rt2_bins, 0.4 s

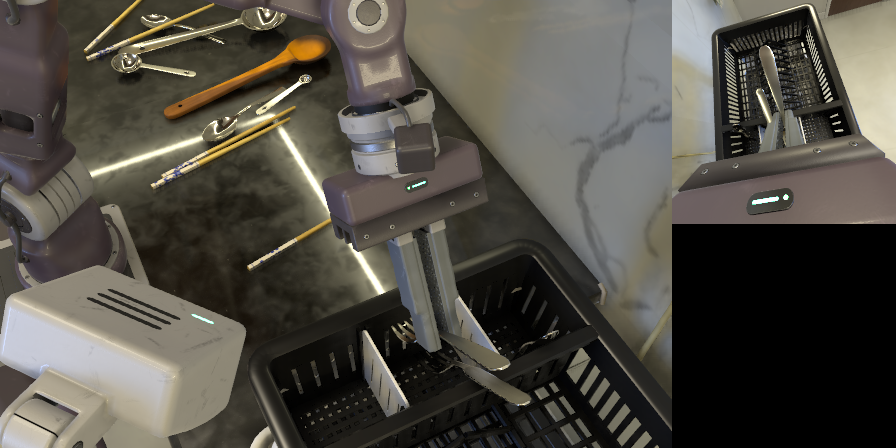R 374 -378 346, 0 -56 -83, -100 0 0, 7. Camera 166 -632 881, 27 57 -78, 90 -43 -1

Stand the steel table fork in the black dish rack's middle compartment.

0 129 128 91 128 128 128 255
